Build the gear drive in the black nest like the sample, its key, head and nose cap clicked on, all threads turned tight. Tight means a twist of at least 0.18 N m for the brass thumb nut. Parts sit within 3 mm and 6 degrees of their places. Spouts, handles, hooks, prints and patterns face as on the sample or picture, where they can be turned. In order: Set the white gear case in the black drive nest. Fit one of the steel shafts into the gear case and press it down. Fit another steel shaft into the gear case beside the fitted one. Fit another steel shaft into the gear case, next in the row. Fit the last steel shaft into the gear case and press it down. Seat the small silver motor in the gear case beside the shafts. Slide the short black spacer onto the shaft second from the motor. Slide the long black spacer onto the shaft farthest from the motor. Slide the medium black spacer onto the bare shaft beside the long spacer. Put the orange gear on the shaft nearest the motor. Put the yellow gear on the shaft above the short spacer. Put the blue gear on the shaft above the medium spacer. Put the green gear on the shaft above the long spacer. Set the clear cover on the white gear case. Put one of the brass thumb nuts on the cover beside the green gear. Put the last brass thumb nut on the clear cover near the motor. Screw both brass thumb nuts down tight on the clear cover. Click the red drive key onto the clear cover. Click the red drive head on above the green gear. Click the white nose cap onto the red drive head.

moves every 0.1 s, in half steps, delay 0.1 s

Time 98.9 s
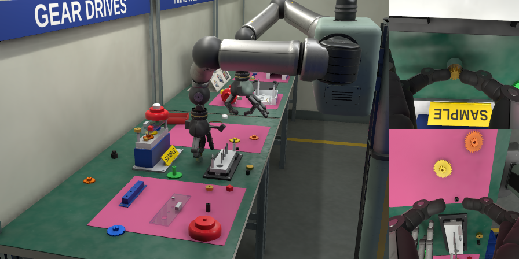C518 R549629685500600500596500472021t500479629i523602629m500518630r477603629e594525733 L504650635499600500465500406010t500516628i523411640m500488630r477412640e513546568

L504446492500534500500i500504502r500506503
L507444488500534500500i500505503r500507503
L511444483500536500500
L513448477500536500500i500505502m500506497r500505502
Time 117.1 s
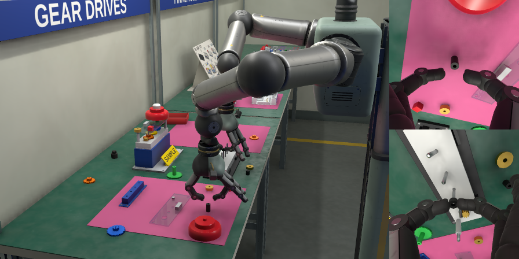C518 R526643622498600504582504443008t500485628i523582643m500511630r477588641e547537682 L510649540499600500400499496023t500521629i523397629m500481630r477398629e537545481

R502508500
R502518500
R502520502
R502518502
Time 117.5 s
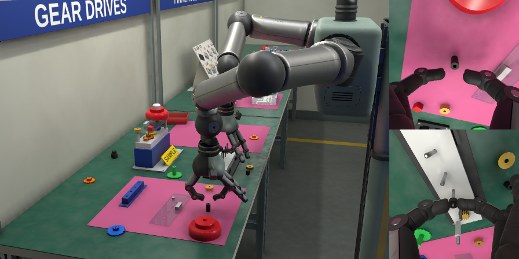C518 R526646622498600504582504443008t500485628i523582643m500511630r477588641e546539681 L510649540499600500400499496023t500521629i523397629m500481630r477398629e537545481

R502520502
R502520502e498508496
R502520502
R502518500
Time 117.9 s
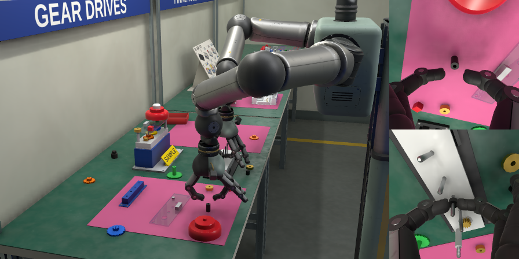C518 R526650622498600504582504443008t500485628i523582643m500511630r477588641e546541680 L510649540499600500400499496023t500521629i523397629m500481630r477398629e537545481

R502512502
hold
hold
R502498502t500502500r500502498
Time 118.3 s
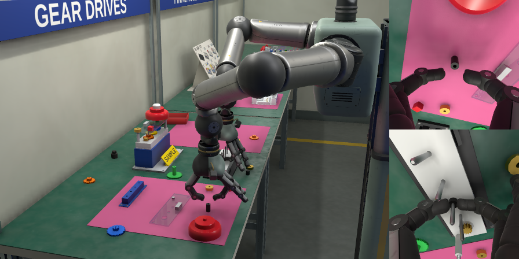C518 R526652622498600504582504443008t500485628i523582643m500511630r477588641e546542680 L510649540499600500400499496023t500521629i523397629m500481630r477398629e537545481

Rt500501500m500499500r500501499
Rt500499500m500501500r500501500
hold
R504496500t500499500m500501500
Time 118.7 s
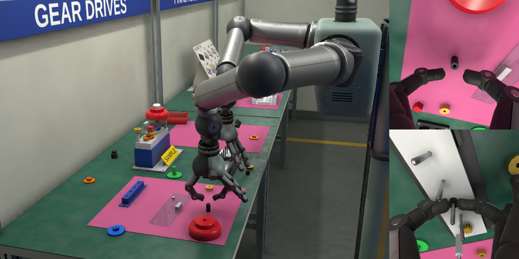C518 R526652622498600504582504443009t500484629i523582643m500512630r477586642e546542680 L510649541499600500400499496023t500521629i523397629m500481630r477398629e537545481

R504494500t500499500m500501500
R502494502t500496500m500503500
Rt500494500i500507496m500506500r500505497
Rt500496500i500513492r500510493
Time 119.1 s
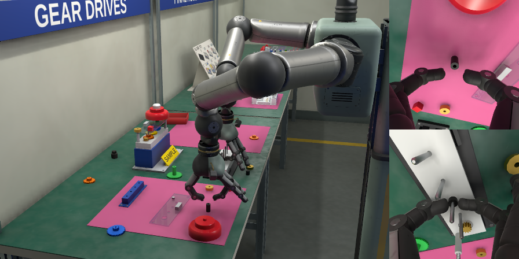C518 R526652622498600504582504443013t500482629i523582643m500514630r477588640e546542680 L510649540499600500400499496023t500521629i523397629m500481630r477398629e537545481

Ri500513491r500510493
R502498500i500512491 L502500502
R502492500i500509493m500501501r500505496 L502514500
R502484504 L502528500
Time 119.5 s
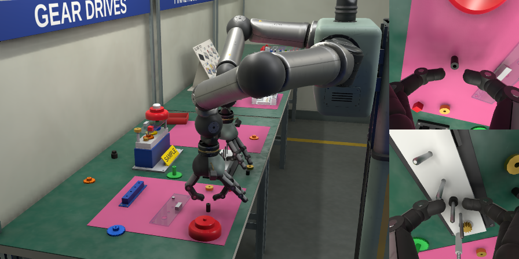C518 R526651622498600504582504443021t500479628i523597633m500518630r477597634e546542680 L510650541499600500400499496023t500521629i523397629m500481630r477398629e536545481

R507460512500496500500i500504497 L502532500e490522508
R513438525498492500500r500504497 L502528500e494522504
R522432547498490500500 L504516500
R532440571500490498500
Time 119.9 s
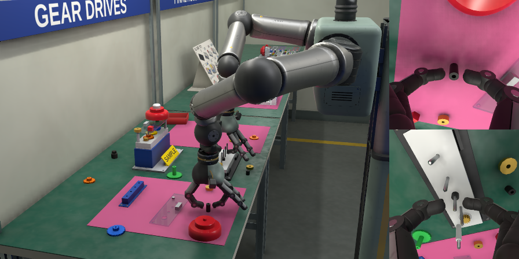C518 R528642626498600503584503446022t500479628i523603629m500519631r477601631e549533688 L510657540500600500400500496023t500521629i523397629m500481630r477398629e535549482

R538452584500490498500r500502498
R540464588500492498500
R541474590500492498500e558478581
R541480592500492500500r500503497e566482581
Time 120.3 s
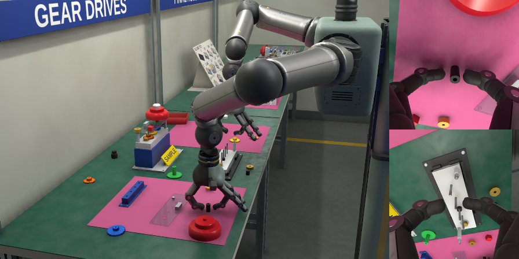C518 R536632644499600502588502452022t500479628i523603629m500519631r477601631e561527706 L510657540499600500400499496023t500521629i523397629m500481630r477398629e536549481

R541484594500492500500r500503497e572490581
R543486596500490498500e578498578
R543490596500490498500e584502574 L502498502
R543490596500492498500e592504570
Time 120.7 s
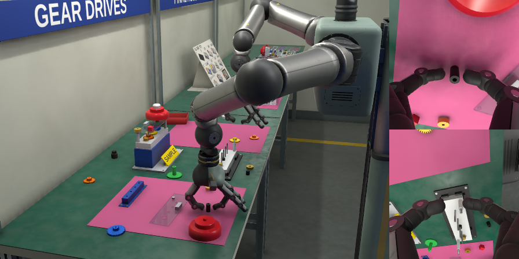C518 R545629664499600501591501459022t500479628i523603629m500519631r477601631e579526724 L510657540499600500400499496023t500521629i523397629m500481630r477398629e536549481

R541490596500492498500e595508563
R541490594500490500500e599512555
R541490592500490500500
R540490588500492498500
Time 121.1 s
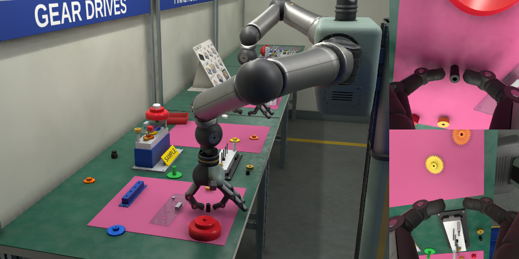C518 R554627685500600500594501466022t500479628i523603629m500519631r477600631e603529737 L510657540499600500400499496023t500521629i523397629m500481630r477398629e536549481

R536492578500492498500
R527492561500492500500
R516496533502494500500
R506498510
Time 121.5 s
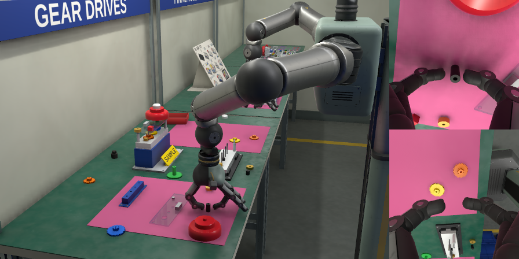C518 R561625700500600499596500471022t500479628i523603629m500519631r477600631e618534742 L510657540499600500400499496023t500521629i523397629m500481630r477398629e536549481

hold
hold
hold
R502498500
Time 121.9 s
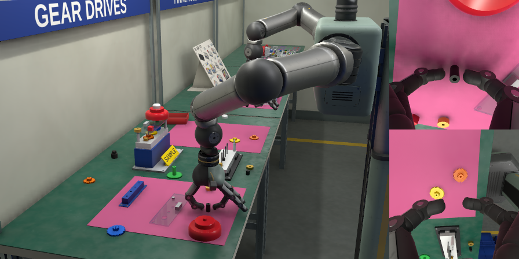C518 R561625701500600500596500472022t500479628i523603629m500519631r477600631e618534742 L510657540499600500400499496023t500521629i523397629m500481630r477398629e536549481

hold
L502498498
hold
L502498500
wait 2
Lt500497500m500503500
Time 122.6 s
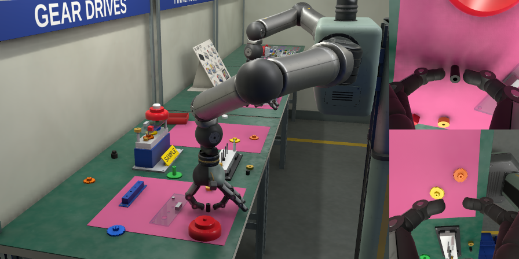C518 R561625701500600500596500472022t500479628i523603629m500519631r477600631e618534742 L510656540499600500400499496023t500521629i523397629m500481630r477398629e536549481

Lt500496500m500505500
Lt500496500
Lt500496500m500505500
Lm500505500
Lt500497500m500505500
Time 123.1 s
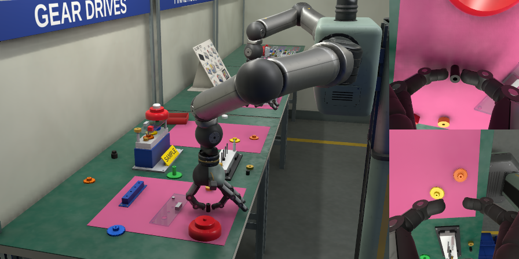C518 R561625701500600500596500472022t500479628i523603629m500519631r477600631e618534742 L510656540499600500400499496013t500517629i523397629m500486630r477398629e536549481

Lt500497500m500505500
Lt500500499m500501499
Lt500499498i500504503m500504497r500503503
Lt500498498i500506505r500506505
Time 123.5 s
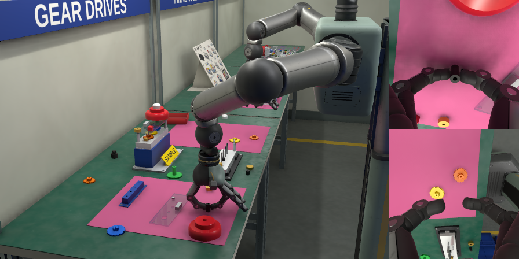C518 R561625701500600500596500472022t500479628i523603629m500519631r477600631e618534742 L510656540499600500400499496010t500516629i523397629m500488631r477398629e536549481

L502496500t500497499i500506505m500505498
L502488500t500497499i500506505r500506505
L502474506i500506505r500506505
L505460516t500497499i500507505m500505498r500507505
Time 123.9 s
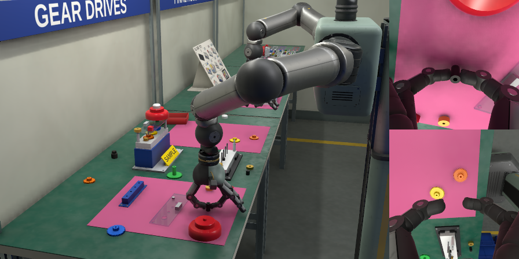C518 R561625701500600500596500472022t500479628i523603629m500519631r477600631e618534742 L510655540499600500400499496008t500515628i523405635m500489630r477404635e536548481

L510454540i500507504r500505503
L517456569
L520464589i500505503r500503502
L523472601i500506503r500506503e436478585
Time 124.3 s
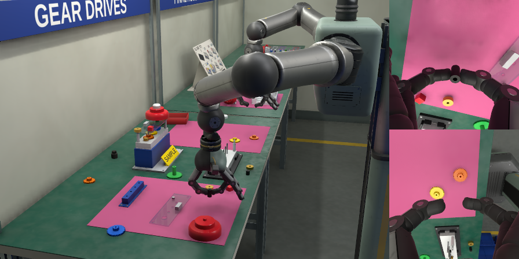C518 R561625701500600500596500472022t500479628i523603629m500519631r477600631e618534742 L512646552499600500400499496008t500515628i523412640m500490630r477410639e529544489

L523480605e437478595
L525482603
L525484601r500503502
L523486601
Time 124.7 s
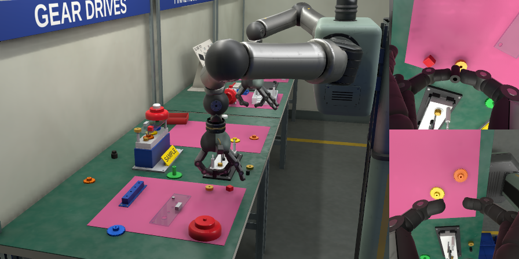C518 R561625701500600500596500472022t500479628i523603629m500519631r477600631e618534742 L517641575499600500400499496008t500515629i523418643m500490630r477416642e516541511

L523484601e467486608
L523484603e476468615
L523484601e485470611
L523484601e493484608
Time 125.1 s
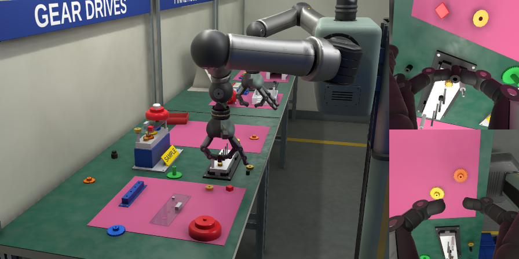C518 R561625701500600500596500472022t500479628i523603629m500519631r477600631e618534742 L522638598499600500400499496008t500515629i523418643m500490630r477418643e511536535

L523482603e499492606
L523484601e505492602
L523486599e517474605
L521488595e523478599
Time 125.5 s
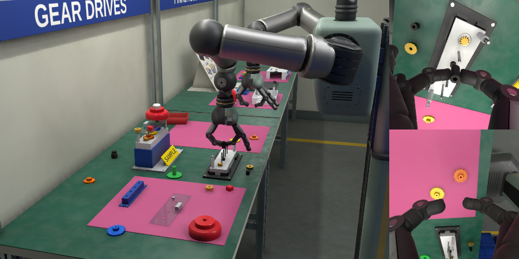C518 R561625701500600500596500472022t500479628i523603629m500519631r477600631e618534742 L527635621499600500400499496008t500515629i523418643m500490630r477418643e513532559

L518498579e520498581
L515514555
L507520528
L502510508
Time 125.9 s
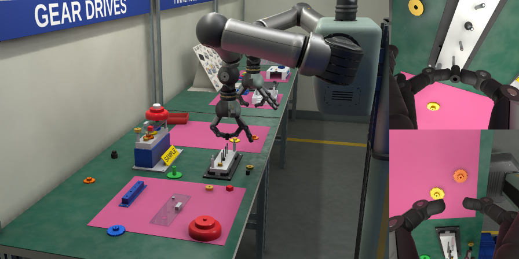C518 R562625701500600500596500472022t500479628i523603629m500519631r477600631e617534742 L531636637499600500400499496008t500515629i523418643m500490630r477418643e516533572

hold
hold
hold
hold
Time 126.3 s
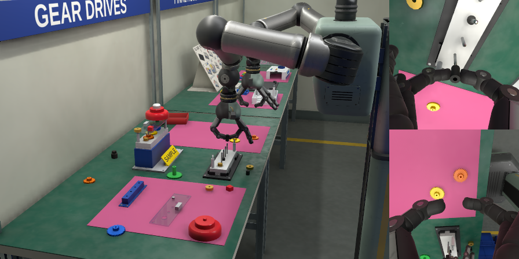C518 R561625701500600500596500472022t500479628i523603629m500519631r477600631e618534742 L531637637499600500400499496008t500515629i523418643m500490630r477418643e516533572

hold
L500500494
hold
hold
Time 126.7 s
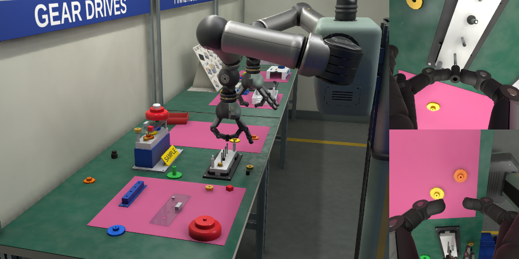C518 R561625701500600500596500472022t500479628i523603629m500519631r477600631e618534742 L530637637499600500400499496008t500515629i523418643m500490630r477418643e516533572

hold
L500504500500500496500
L500508500500500492500
L500508498
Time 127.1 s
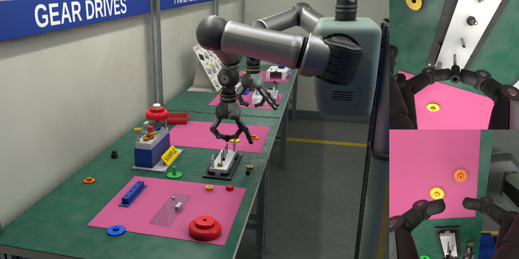C518 R562625701500600500596500472022t500479628i523603629m500519631r477600631e618534742 L530638637501600500400501496008t500515629i523418643m500490630r477418643e515535572

L502508498500500498500
L502508498
L502506498
hold
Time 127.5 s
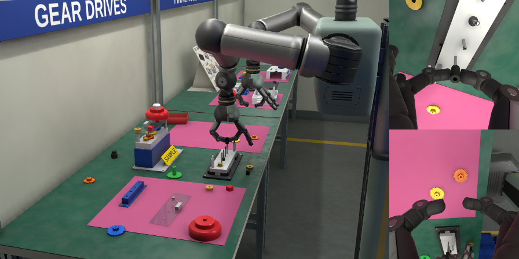C518 R561625701500600500596500472022t500479628i523603629m500519631r477600631e618534742 L530640637503600500400503496008t500515629i523418643m500490630r477418643e515536572

L502500498
hold
hold
L502508498
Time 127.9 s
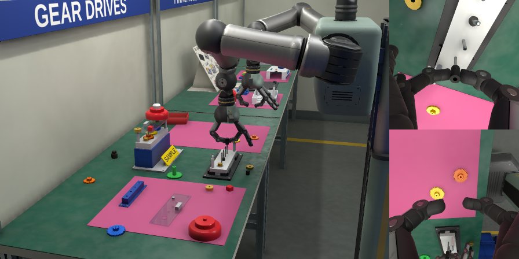C518 R561625701500600500596500472022t500479628i523603629m500519631r477600631e618534742 L530640637503600500400503496008t500515629i523418643m500490630r477418643e515536572

L502518498
L502520498
L500520498
L500518498
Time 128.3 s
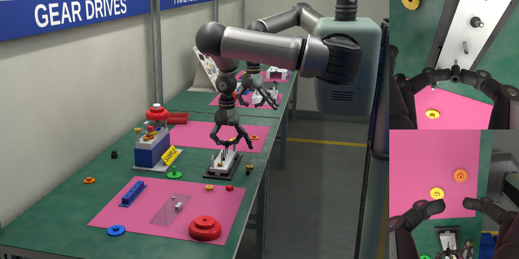C518 R561625701500600500596500472022t500479628i523603629m500519631r477600631e618534742 L530644637503600500400503496008t500515629i523418643m500490630r477418643e515539573

L502520498
L502520498
L502518498
L502510498
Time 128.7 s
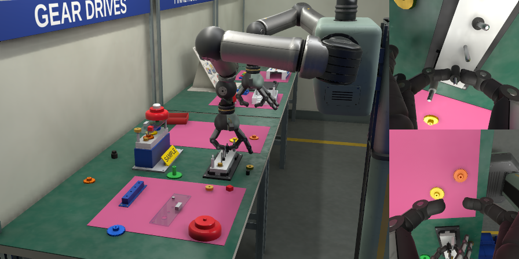C518 R561625701500600500596500472022t500479628i523603629m500519631r477600631e618534742 L530649637503600500400503496008t500515629i523418643m500490630r477418643e515542574

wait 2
Lt500499500m500503499
L502498498t500499500m500501500
Lt500501500m500499500
L502498498
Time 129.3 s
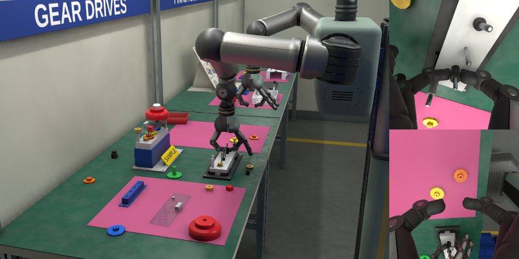C518 R561625701500600500596500472022t500479628i523603629m500519631r477600631e618534742 L530649637503600500400503496010t500516629i523418643m500489631r477418643e515542574

L502496498t500502500m500499500
L502494498m500499500
L500494498t500506500i500499499m500494500r500499499
Lt500506500i500490494m500493500r500489494
Lt500504500i500485491r500487492
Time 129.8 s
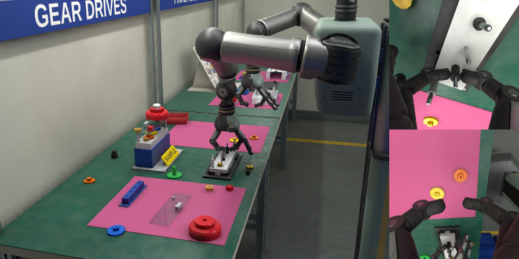C518 R561625701500600500596500472022t500479628i523603629m500519631r477600631e618534742 L530649637503600500400503496016t500519629i523417642m500485631r477417643e515542574

Lt500501500i500486491r500487491
L502498498i500491494r500494495
L502488498i500493495r500494495
L502472496500498500500i500495496r500495496
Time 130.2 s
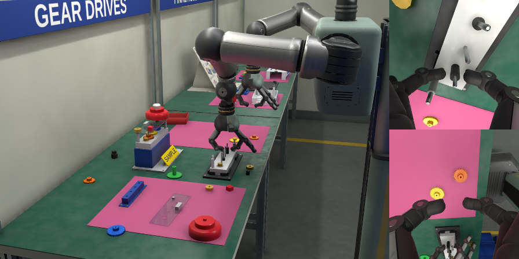C518 R561625701500600500596500472022t500479628i523603629m500519631r477600631e618534742 L530648637503600500400503496023t500522629i523402633m500481631r477407637e515541574

L505448490500488502500
L511432475500478502500r500495496
L525448449500474502500i500499499e492468454
L538480424498474502500e487488447
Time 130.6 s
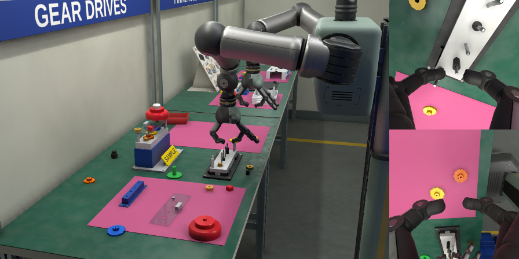C518 R561625701500600500596500472022t500479628i523603629m500519631r477600631e618534742 L532637634502600500401502485023t500521629i523398630m500481631r477404635e514535567

L542512416498472502500r500496497e485510447
L542534416500472500500r500496496e488524451
L540544422500474500500r500496496e488532457
L536544428498474502500
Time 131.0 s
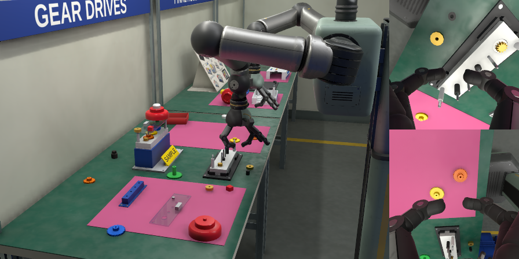C518 R561625701500600500596500472022t500479628i523603629m500519631r477600631e618534742 L541641616501600500406501465023t500521629i523398629m500481631r477400631e511539555

L527542447498472502500
L518540463500474502500
L509524482500486500500
L504508494
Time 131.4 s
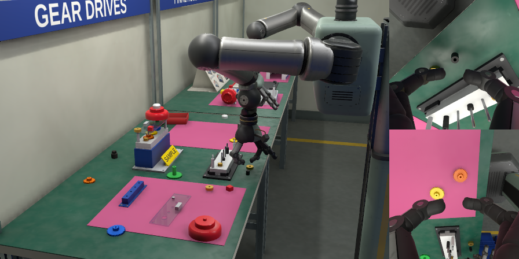C518 R562625701500600500596500472022t500479628i523603629m500519631r477600631e618534742 L546650605499600500415499448023t500521629i523398629m500481631r477397629e510546552

hold
hold
L502514498
L500530498
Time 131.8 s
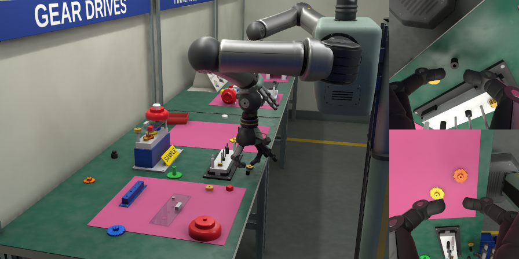C518 R562625701500600500596500472022t500479628i523603629m500519631r477600631e618534742 L546651606499600500415499447023t500521629i523398629m500481631r477397629e510547552

L500534498
L502528498
L502514498
L502504498
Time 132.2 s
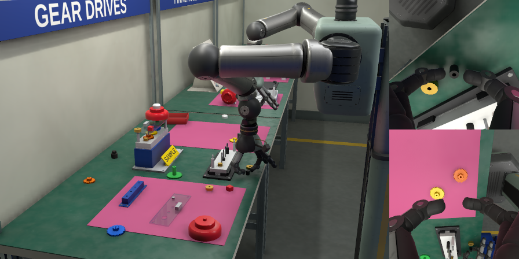C518 R561625701500600500596500472022t500479628i523603629m500519631r477600631e618534742 L546658605500600499415499447023t500521629i523398629m500481631r477397629e510551553

hold
hold
R506526494500512500500t500499501m500501500 Lt500496500m500504500
R509558490500524500500 Lt500495500m500505500
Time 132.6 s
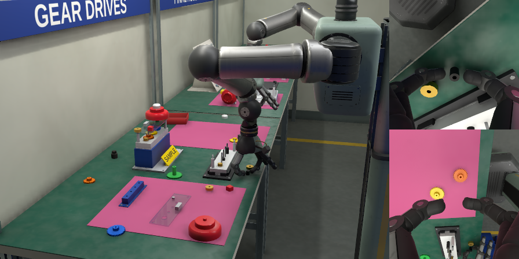C518 R562628701500600500595500468022t500479629i523603629m500519631r477600631e617534742 L546658605500600500415499447022t500521629i523398629m500482631r477397629e510552553

R511580485500528500500e474522499 Lm500505500
R513588483500528500500 Lt500496500m500505500
R513578485500528500500e476540499 L502500498t500497500m500505500
R511560487500524500500e484540501 Lt500497500m500505500
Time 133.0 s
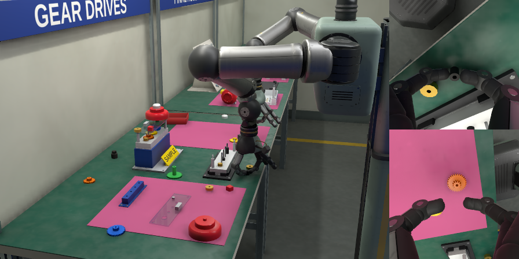C518 R564646698501600500586499449023t500478629i523603629m500520631r477600631e612541742 L546658605500600500415499447011t500516629i523398629m500487631r477397629e510552553

R508532492500516500500 Lt500501500m500501499
R502508496 Lt500499499i500502502m500503498r500502502
R500498498500500502500 Lt500498498i500506505m500505497r500505504
Lr500506505
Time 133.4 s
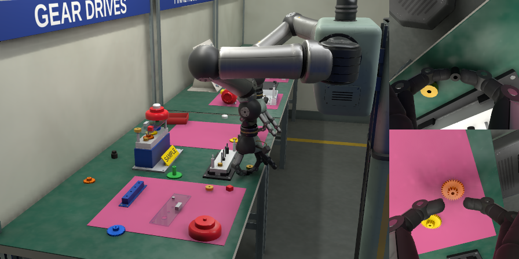C518 R565650697501600500582499443023t500478629i523603629m500520631r477600631e611544742 L546658605500600500415499447010t500516629i523399631m500489631r477399630e510552553

Lt500497499i500506505m500505498r500506505
L502498498t500497499i500506505m500505498r500506505
L502490498i500507505r500506505
R502498498 L500482498r500507505
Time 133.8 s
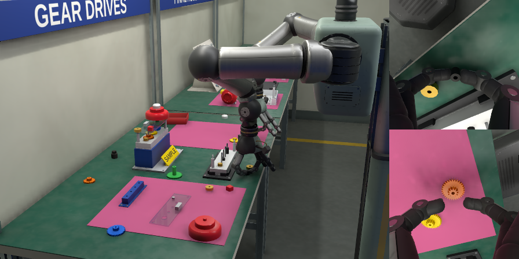C518 R565650697501600500582499443023t500478629i523603629m500520631r477600631e611544742 L546658605500600500415499447008t500516629i523407637m500490631r477405636e510551553

L500466500500510502500t500497499i500503502r500507504
L498450502500522500500i500504502r500505503
L487432515500528500500i500504502r500505503e504440500
L475424529500528500500r500506503
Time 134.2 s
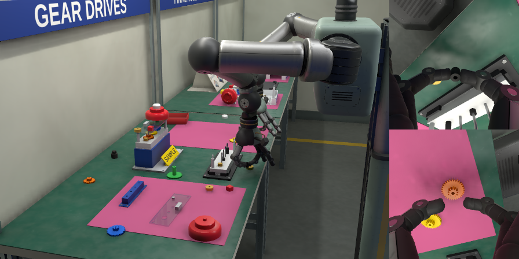C518 R565650697501600500582499443023t500478629i523603629m500520631r477600631e611544742 L544647607499600500409499459008t500516629i523413640m500490631r477413640e510542553

L462432550500526500500i500504502
L451452565500526500500
L445470571500528500500
L447486567500528500500
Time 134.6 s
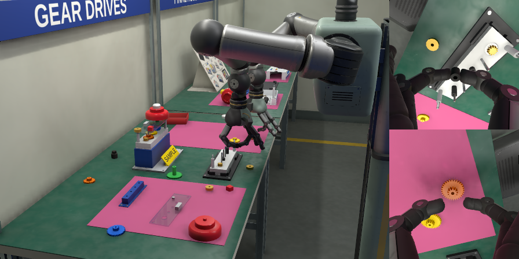C518 R565650697501600500582499443023t500478629i523603629m500520631r477600631e611544742 L534636621499600500402499479008t500515629i523416642m500489631r477418643e512534558

L460504550500526500500i500502501
L475518529500524502500
L489514513500516502500
hold
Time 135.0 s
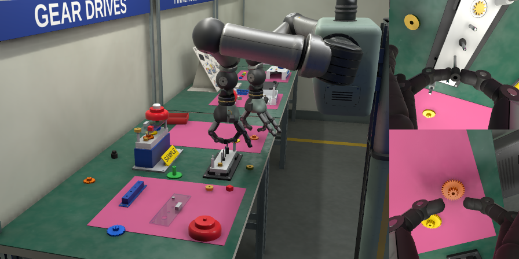C518 R565650697501600500582499443023t500478629i523603629m500520631r477600631e611544742 L528638629499600499400499496008t500515629i523418643m500489631r477418643e513535565

hold
hold
hold
hold
R500498496
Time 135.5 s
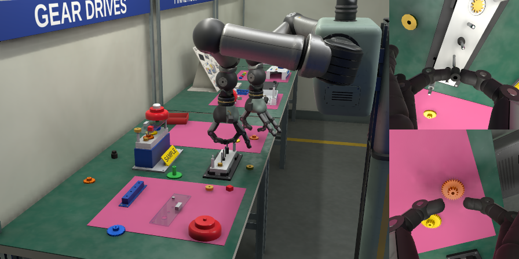C518 R565650697501600500582499443023t500478629i523603629m500520631r477600631e611544742 L528638629499600499400499496008t500515629i523418643m500489631r477418643e513535565

hold
hold
hold
L504504498500500496500
L504510498500500492500e500504504
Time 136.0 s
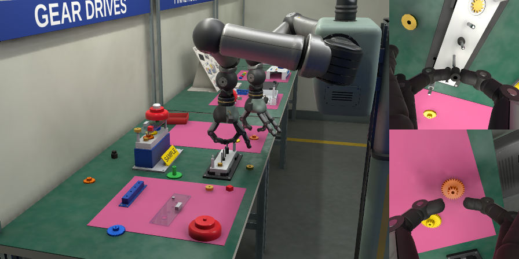C518 R565650697501600500582499443023t500478629i523603629m500520631r477600631e611544742 L528638629499600499400499496008t500515629i523418643m500489631r477418643e513535565

L502510498e500504504
L502508498
L502508498500500500500
L502506498
